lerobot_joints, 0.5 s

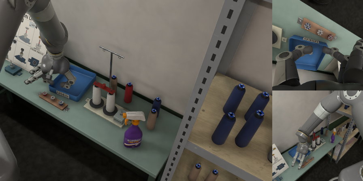R joints -21 36 19 112 -23 38 -97, 455 323 764, -3 8 -100, -70 71 7, 28, tips 0 -27 158, 30 122 159, 0 24 160, -30 124 157. Torso joints 666. Camera 129 -537 1642, 49 52 -70, 79 -60 10
{"j1.pos": -20.7, "j2.pos": 36.4, "j3.pos": 19.5, "j4.pos": 111.9, "j5.pos": -22.6, "j6.pos": 37.6, "j7.pos": -97.2, "grip.pos": 18, "thumb_x.pos": 0.0, "thumb_y.pos": -26.6, "thumb_z.pos": 158.2, "index_x.pos": 30.3, "index_y.pos": 122.3, "index_z.pos": 159.2, "middle_x.pos": 0.0, "middle_y.pos": 24.4, "middle_z.pos": 160.0, "ring_x.pos": -30.3, "ring_y.pos": 124.4, "ring_z.pos": 156.8, "t1.pos": 665.8}

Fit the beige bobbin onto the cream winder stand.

{"j1.pos": -24.0, "j2.pos": 34.0, "j3.pos": 19.2, "j4.pos": 117.9, "j5.pos": -30.6, "j6.pos": 35.5, "j7.pos": -102.4, "grip.pos": 19, "thumb_x.pos": 0.0, "thumb_y.pos": -26.5, "thumb_z.pos": 158.4, "index_x.pos": 30.3, "index_y.pos": 125.2, "index_z.pos": 156.4, "middle_x.pos": 0.0, "middle_y.pos": 24.5, "middle_z.pos": 160.0, "ring_x.pos": -30.3, "ring_y.pos": 123.7, "ring_z.pos": 157.6, "t1.pos": 665.8}
